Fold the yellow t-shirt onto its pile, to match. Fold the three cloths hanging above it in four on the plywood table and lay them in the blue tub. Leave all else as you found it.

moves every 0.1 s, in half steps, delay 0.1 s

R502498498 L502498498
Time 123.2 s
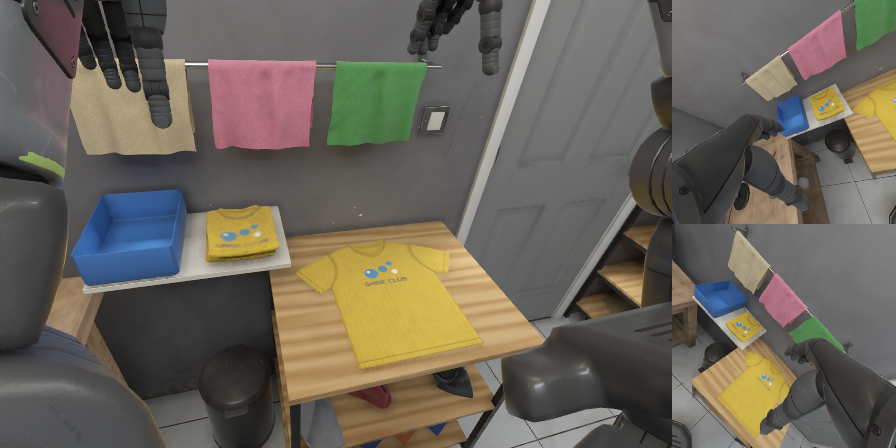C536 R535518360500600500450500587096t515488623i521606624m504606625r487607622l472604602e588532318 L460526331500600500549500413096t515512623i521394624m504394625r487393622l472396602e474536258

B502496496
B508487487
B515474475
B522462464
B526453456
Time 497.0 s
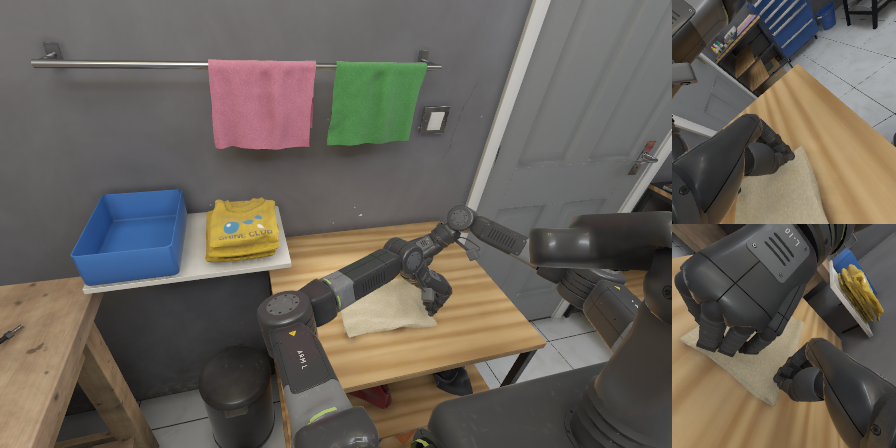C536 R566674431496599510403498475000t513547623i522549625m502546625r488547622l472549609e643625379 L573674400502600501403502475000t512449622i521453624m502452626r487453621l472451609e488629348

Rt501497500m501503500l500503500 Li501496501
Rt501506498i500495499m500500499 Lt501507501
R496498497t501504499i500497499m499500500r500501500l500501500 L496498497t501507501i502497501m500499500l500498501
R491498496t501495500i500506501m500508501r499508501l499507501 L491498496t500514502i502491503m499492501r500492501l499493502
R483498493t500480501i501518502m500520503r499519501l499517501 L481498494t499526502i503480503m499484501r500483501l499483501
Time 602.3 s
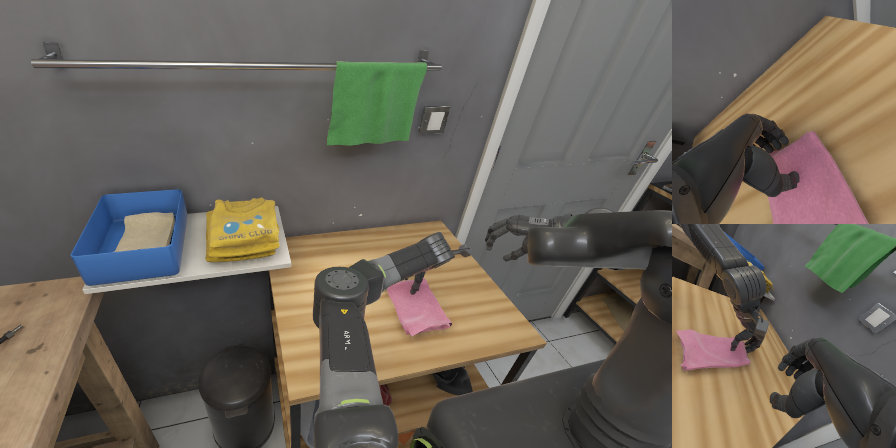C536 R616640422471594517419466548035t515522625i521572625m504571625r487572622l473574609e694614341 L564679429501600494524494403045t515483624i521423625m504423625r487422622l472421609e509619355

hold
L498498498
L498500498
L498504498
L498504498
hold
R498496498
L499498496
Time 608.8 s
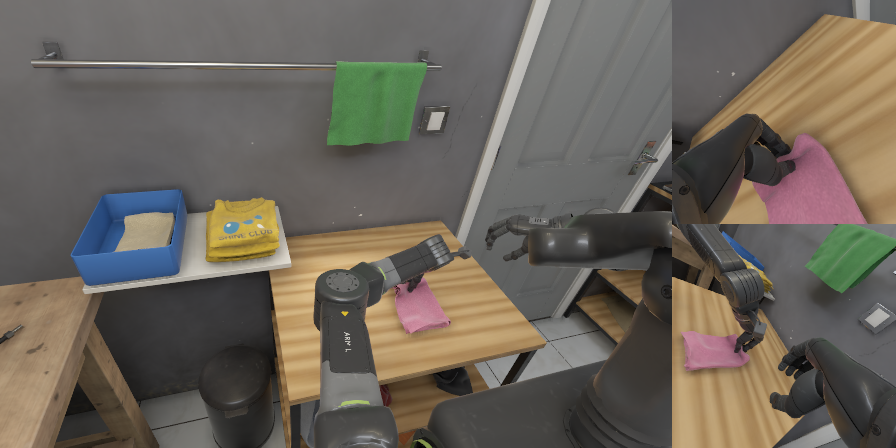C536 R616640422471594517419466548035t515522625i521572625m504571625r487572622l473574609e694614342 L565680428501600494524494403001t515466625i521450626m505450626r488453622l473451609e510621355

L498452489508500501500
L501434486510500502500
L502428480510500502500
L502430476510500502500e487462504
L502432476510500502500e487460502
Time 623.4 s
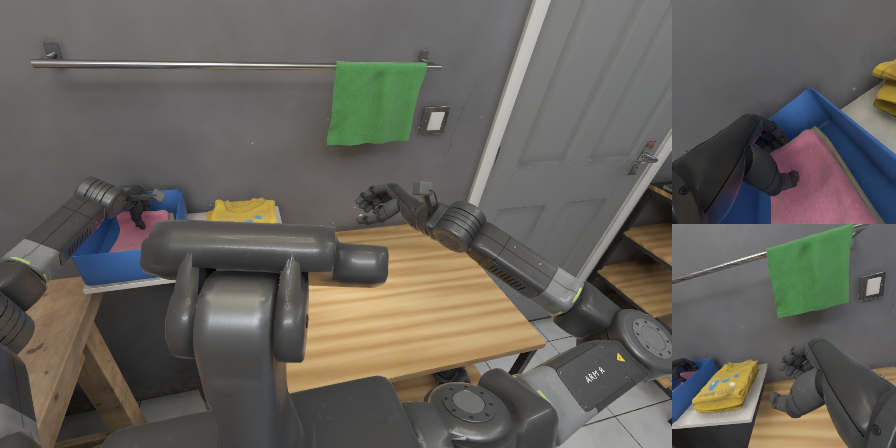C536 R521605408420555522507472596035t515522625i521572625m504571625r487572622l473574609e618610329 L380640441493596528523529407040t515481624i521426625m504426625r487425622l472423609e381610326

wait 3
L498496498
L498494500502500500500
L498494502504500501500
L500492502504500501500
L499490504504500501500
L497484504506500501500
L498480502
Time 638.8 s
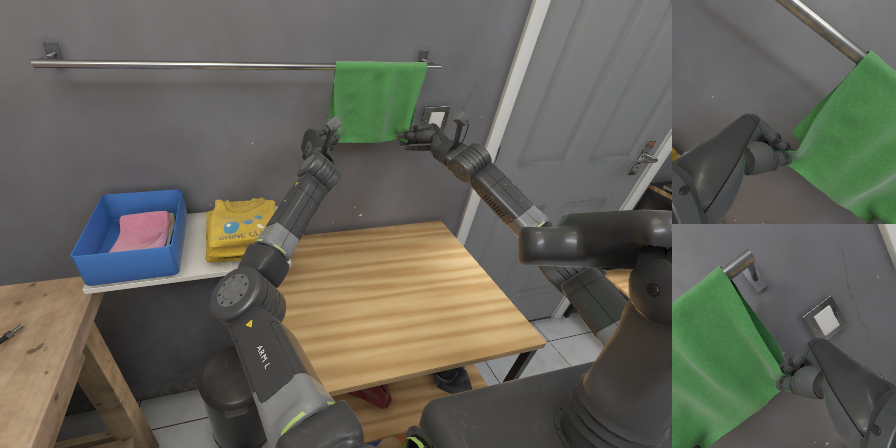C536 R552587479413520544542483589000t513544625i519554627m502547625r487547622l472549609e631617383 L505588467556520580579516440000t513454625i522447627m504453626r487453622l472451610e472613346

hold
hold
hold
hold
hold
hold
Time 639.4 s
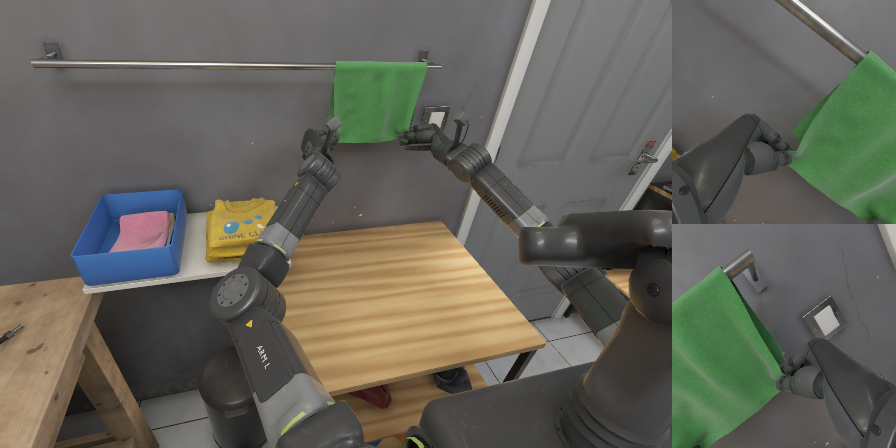C536 R552587479413520544542483589000t513544625i519554627m502547625r487547622l472549609e631617383 L505588467556520580579516440000t514454625i521446627m504453626r487453622l472451610e472613346

hold
hold
hold
hold
hold
hold
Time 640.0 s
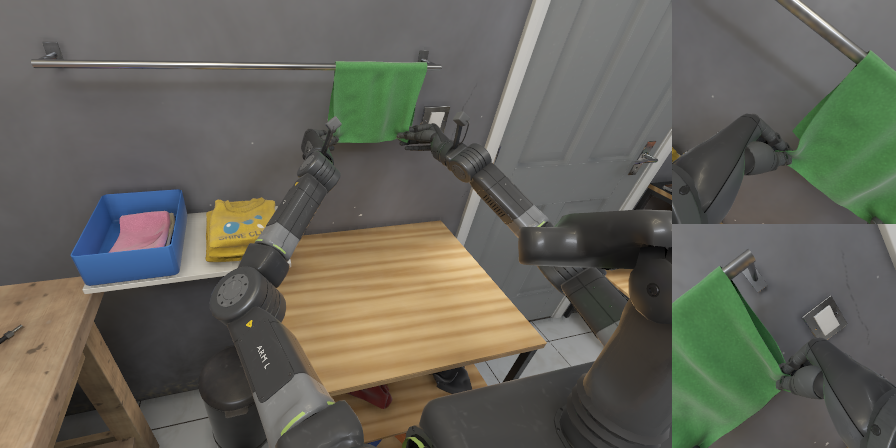C536 R552587479413520544542483589000t513544625i519554627m502547625r487547622l472549609e631617383 L505588467556520580579516440000t514455625i521446627m504453626r487453622l472451610e472613345

hold
hold
hold
hold
hold
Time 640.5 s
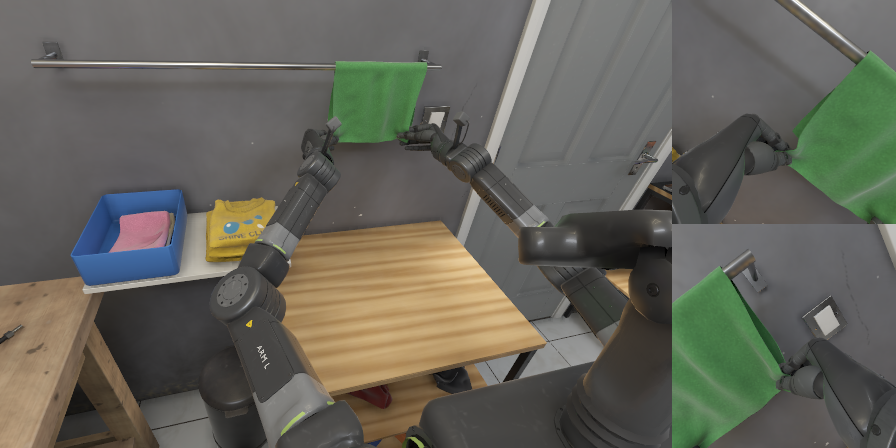C536 R552587479413520544542483589000t513544625i519554627m502547625r487547622l472549609e631617383 L505588467556520580579516440000t514454625i521447626m504452626r487453622l472451610e472613345

hold
hold
hold
hold
hold
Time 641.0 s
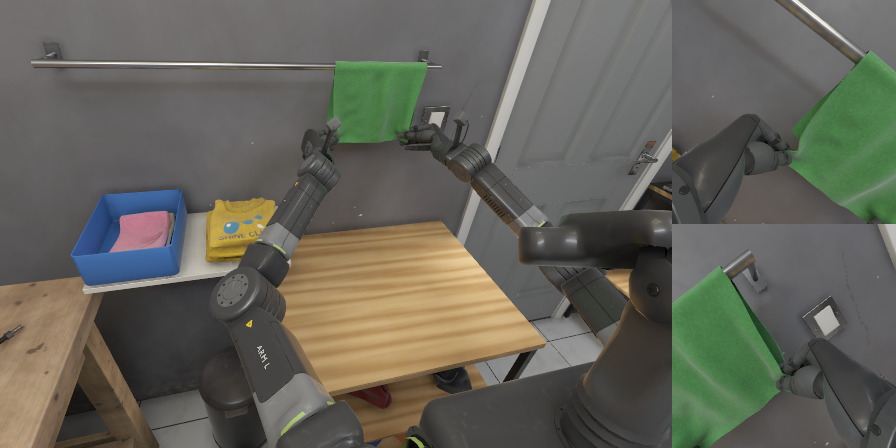C536 R552587479413520544542483589000t513544625i519554627m502547625r487547622l472549609e631617383 L505588467556520580579516440000t514454625i521447626m504452626r487453622l472451610e472613345

hold
hold
hold
hold
hold
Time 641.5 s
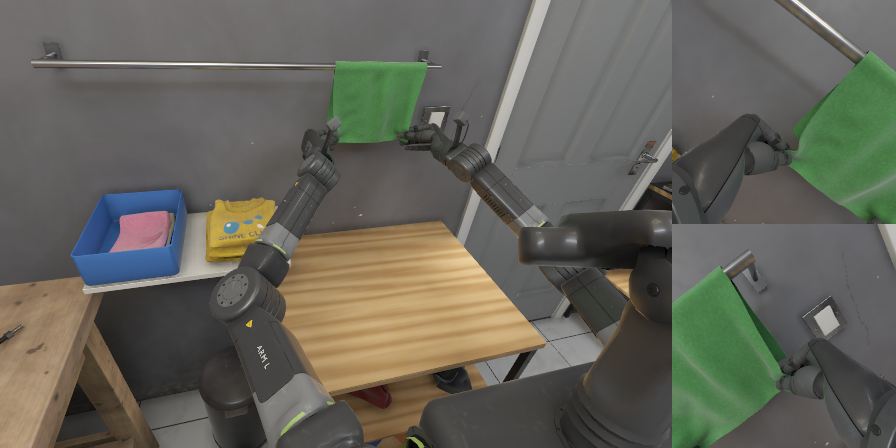C536 R552587479413520544542483589000t513544625i519554627m502547625r487547622l472549609e631617383 L505588467556520580579516440000t514455625i521447626m504452626r487453622l472451610e472613345

R503494484498500500500 L503494484498500500500
R508492469496500499500 L506488469496500499500
R513486450494500499500 L509482449494500499500
R515484438492500499500 L515478438492500497500
R514478431492500497500 L516476432490500498500e469490480
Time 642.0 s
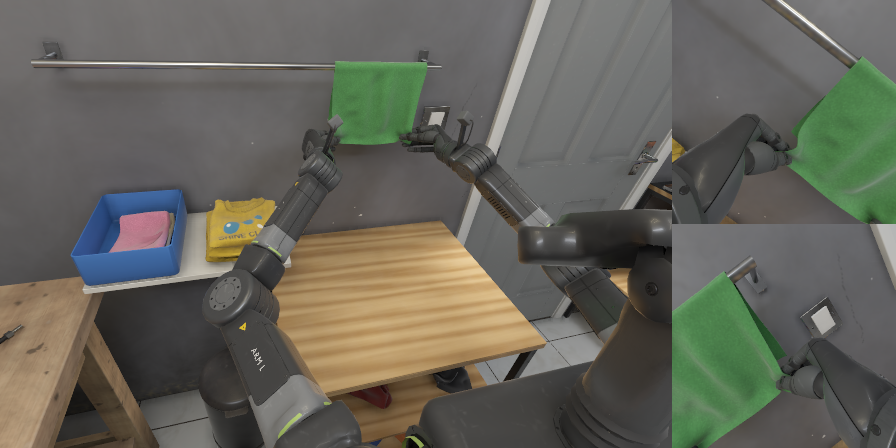C536 R554585472413522544542486590000t513544625i519554627m502547625r487547622l472549609e636619381 L506586460556522580579514440000t514454625i521447627m504452626r487453622l472451610e467614342

R514478433492500497500e536490494 L516474434490500498500e471484481
R516474436491498496500 L516470436492502501500e477482484
R516472436491498494500 L516468436492502501500e479480484
R516468436493498495500 L514468435490500500500
R514468435493498495500 L516468436490500500500
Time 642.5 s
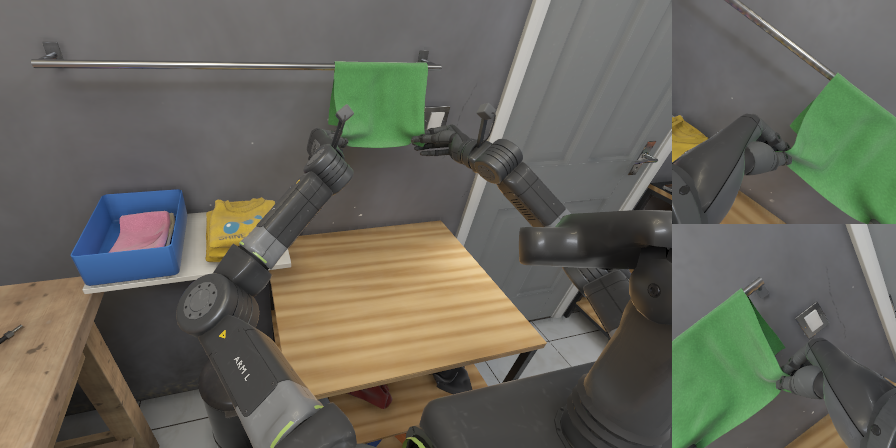C536 R558580457413527542541491591000t513544625i519554627m502548626r487547622l472549609e644616380 L510580445557527578579509439000t514454625i521447627m504453626r487453622l472451610e461610338

R514466435493500495500 L516468436491502503500
R514468435493500495500 L516470436493502503500
R516470434 L514470435494500501500e486476487
R516470434496498497500 L514470433496500501500e488472488
R514472433496498497500 L516472434496502501500e488478488
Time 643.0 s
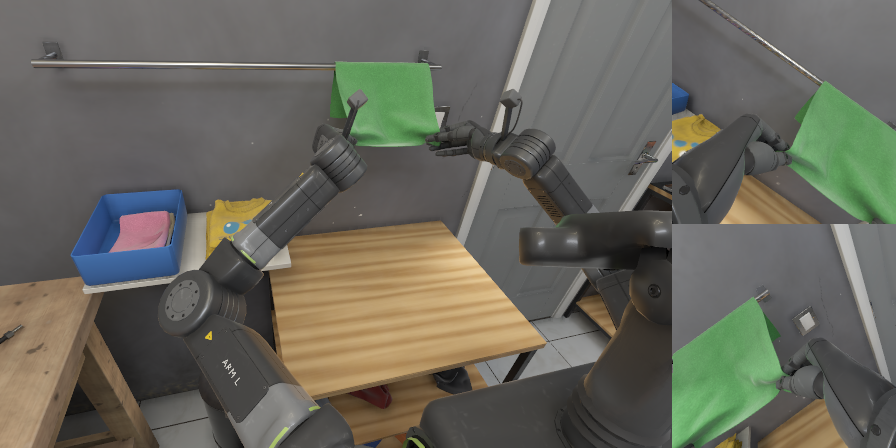C536 R562572438415533540541495591000t513544625i519554627m502547625r487547622l472549609e649610379 L514572427557533575579505439000t514454625i521447626m504453626r487453622l472451610e457603334

R514472433 L514472433e490480488
R512474433498500498500 L514476433496500501500e492482490
R512476431499500496500 L514478431e494478491
R514482431496498497500 L514482431e490482488
R514488431496498497500 L514486431498500500500e490484488
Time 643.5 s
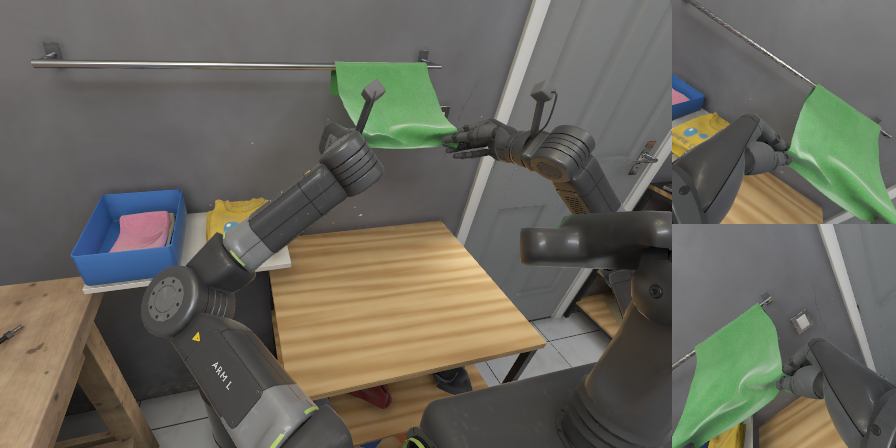C536 R565567423415535540541496591000t513544625i519554627m502547625r487547622l472549609e652606378 L518567411557536574579504438000t514455625i521447627m504453626r487453622l472451610e455599332

R515494430 L515494430496502499500e492486488
R513500429496500497500 L513500429e494488489
R513504429 L513504429496500499500e492488488
R510506433496500499500 L512506433496500499500
R508508443 L510508443496500499500
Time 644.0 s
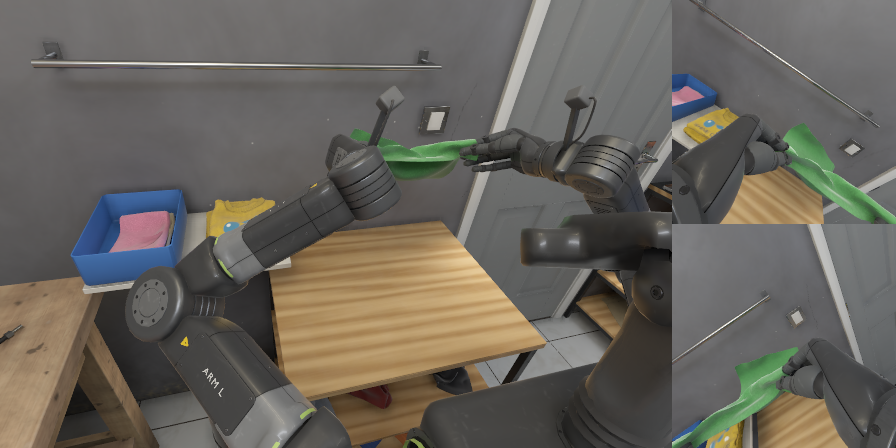C536 R569566403416537538541498591000t513544625i519554627m502547625r487547622l472549609e656602376 L522566391557537573579502438000t514455625i521447626m504453626r487453622l472451610e452595328

R506508458496498499500 L506508458
R504504478 L502502478498500500500
hold
hold
hold
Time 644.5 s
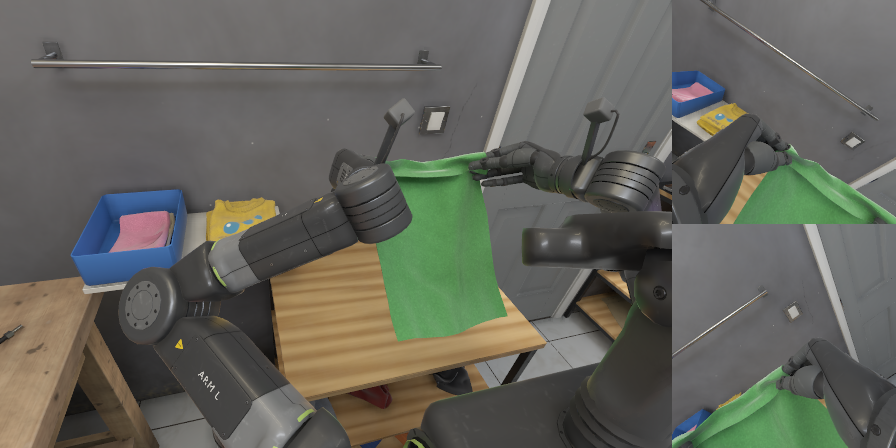C536 R570568396415538537540500592000t513544625i519554627m502547625r487547622l472549609e656601376 L523568384557538573578500438000t514455625i521447626m504453626r487453622l472451610e452594328

hold
hold
hold
hold
hold
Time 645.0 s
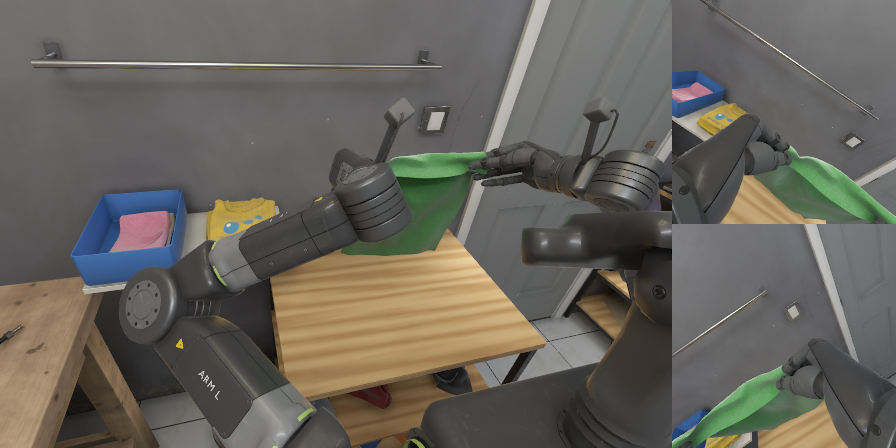C536 R570568396415538537540499592000t513544625i519554627m502547625r487547622l472549609e656601376 L523568384557538573578500438000t514455625i521447626m504453626r487453622l472451610e452594328

hold
hold
hold
hold
hold
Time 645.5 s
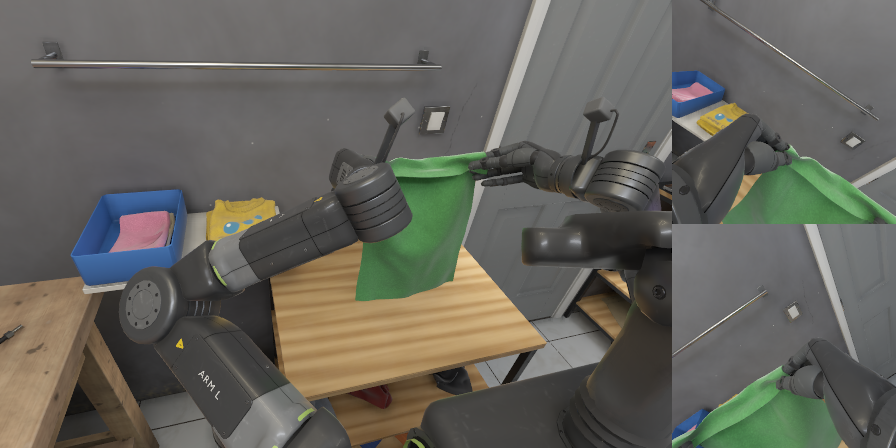C536 R570568396415538537540499592000t513544625i519554627m502547625r487547622l472549609e656601376 L523568384557538572578500438000t514455625i521447626m504453626r487453622l472451610e452594328

hold
hold
hold
hold
hold
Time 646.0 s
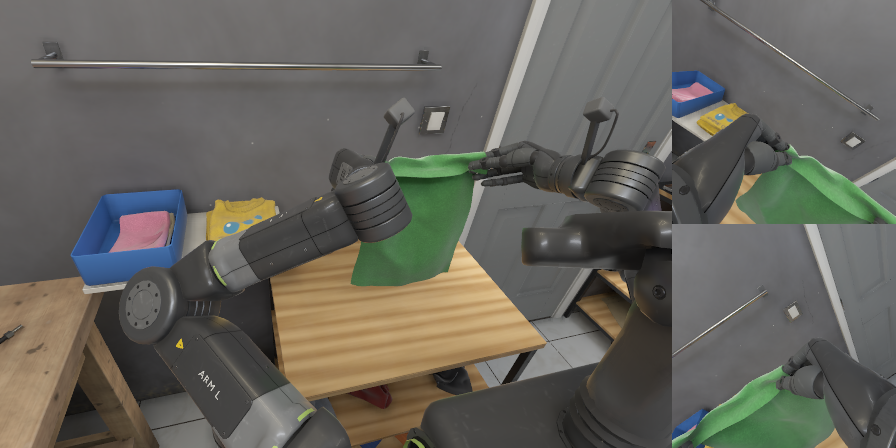C536 R570568396415538537540499592000t513544625i519554627m502547625r487547622l472549609e656601376 L523568384557538573579500438000t513455625i521447626m504453626r487453622l472451610e452594328

hold
hold
hold
hold
hold
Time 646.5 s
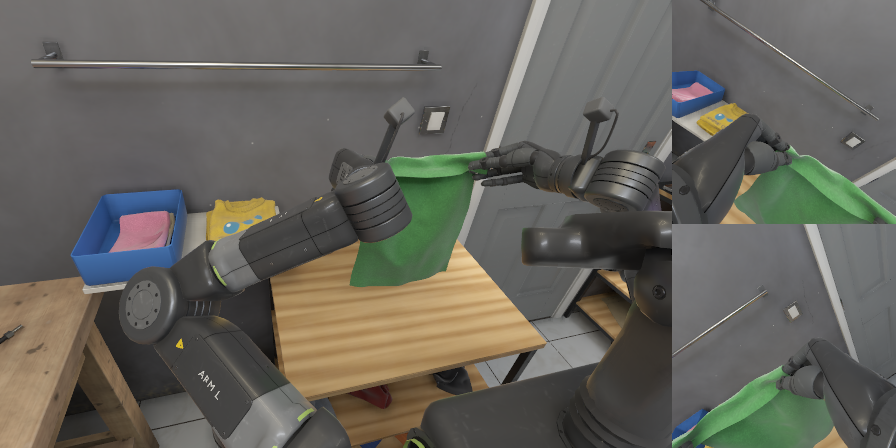C536 R570568396415538537540499592000t513544625i519554627m502547625r487547622l472549609e656601376 L523568384557538572578500438000t513455625i521447626m504452626r487453622l472451610e452594328

hold
hold
hold
hold
hold
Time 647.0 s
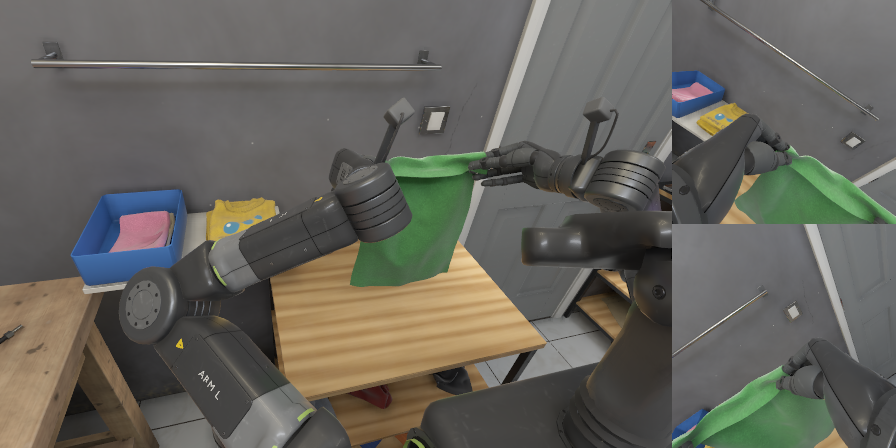C536 R570568396415538537540500592000t513544625i519554627m502547625r487547622l472549609e656601376 L523568384557538572578500438000t514455625i521447626m504452626r487453622l472451610e452594328

R499510492500502498500 L499512492500500502500
R498526487498502498500 L500526488498500502500
R497544485496500497500 L499544486494498501500
R497556485494500497500e511524496 L499556486492498501500
R499564486493502495500e513524494 L499564486492500501500e486528489
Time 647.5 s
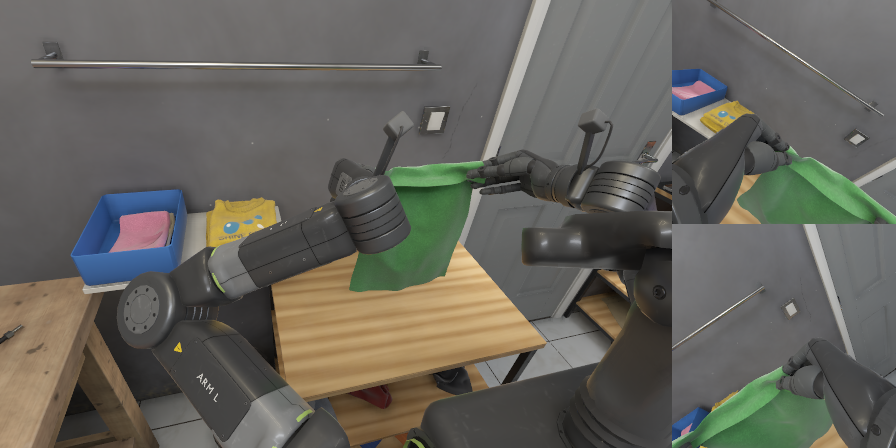C536 R570575394416540537541500591000t513544625i519554627m502547625r487547622l472549609e657605375 L522575382556541572579499439000t514455625i521447626m504452626r487453622l472451610e450598327

R500564488491502494500e513526494 L500564488492500501500e486528487
R500564490491500496500e514532492 L500564490492500499500e490530488
R501566494490500498500e516538491 L501566494490500498500
R500566502488500498500e514536490 L500566502488500498500
R496562509489500496500 L498562510488498498500
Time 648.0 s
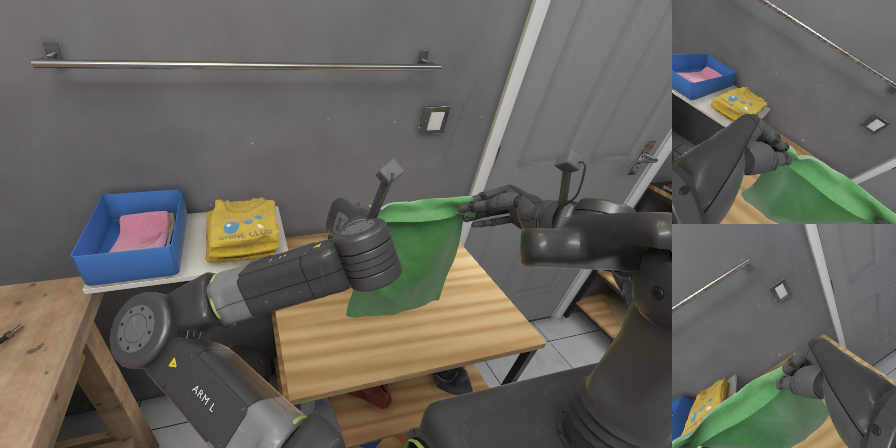C536 R570591392418545535541506591000t513544625i519554627m502547625r487547622l472549609e660612374 L522591380557545569579494439000t514455625i521447626m504453626r487453622l472451610e448605324

R494558521489502494500 L494560519488498498500
R492554531489502494500 L493554529488498500500
R491548541491502494500 L489548541488498500500
R488544547493502495500 L487542548490498500500
R487540550493502495500 L487540550490498500500e502516500
